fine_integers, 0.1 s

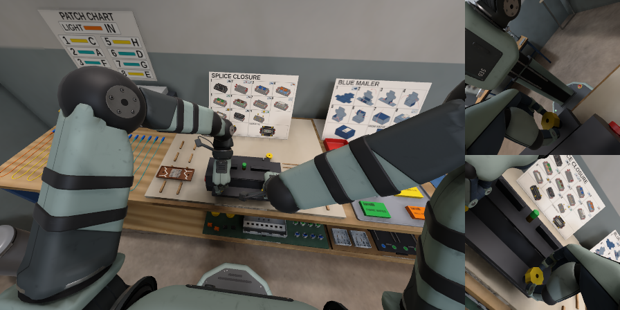R 398 -80 102, 0 0 -100, 100 -9 0, 16, tips 13 20 104, 13 59 105, 5 38 53, -9 36 47. L 398 80 101, 1 -1 -100, 100 8 1, 16, tips 13 -20 104, 12 -59 106, 6 -38 52, -9 -36 46. Base. Head 6 49. Camera 132 8 583, 65 7 -75, 10 -99 0
39768,-7977,10245,-23223,-21156,-66,1601,1263,1994,10433,1282,5927,10538,518,3782,5277,-888,3572,4707,39796,7970,10096,21197,23070,17,1611,1316,-1965,10444,1244,-5871,10582,569,-3800,5248,-905,-3585,4649,0,0,0,1031,8514

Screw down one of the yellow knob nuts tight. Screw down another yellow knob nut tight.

39775,-7977,10191,-22939,-21454,-53,1941,1263,1694,10433,1282,6227,10538,520,3786,5271,-885,3528,4729,39805,7966,10137,20899,23351,8,2144,1316,-1465,10444,1344,-6371,10582,569,-3753,5281,-856,-3541,4683,-3,-3,-2,1033,8514
